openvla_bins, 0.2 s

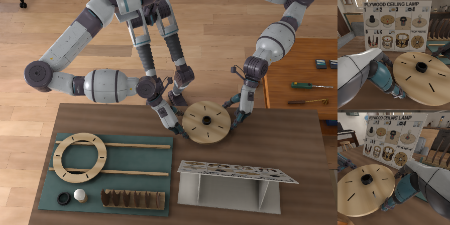R 61 57 1520, 52 35 78, 19 84 -51, 66, tips 30 -1 156, 25 116 157, 8 54 93. L 283 18 1537, -45 54 71, -21 -84 50, 64, tips 28 0 155, 25 -114 157, 8 -54 93. Base. Camera 1394, -4 -51 -86

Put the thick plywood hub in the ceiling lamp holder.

127 128 127 128 128 128 139 125 124 127 127 129 127 128 128 128 129 128 128 128 128 128 136 126 132 127 127 127 128 128 128 128 128 128 128
